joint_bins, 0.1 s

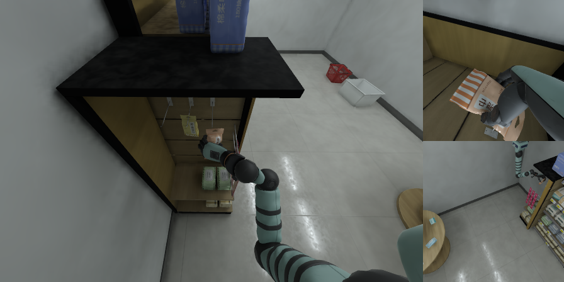R joints 87 5 133 -64 -52 -30, 199 -464 391, -1 -91 -42, 100 -1 0, 52, tips 16 11 125, 23 79 125, 5 77 125, -13 74 122, -34 74 109. Torso joints 358. Base. Head -90 52. Camera 200 -75 917, 0 -62 -79, -100 0 0

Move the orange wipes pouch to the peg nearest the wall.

110 128 124 155 113 113 97 128 128 128 128 128 128 128 128 128 128 128 128 128 128 128 128 128 128 128 128 128
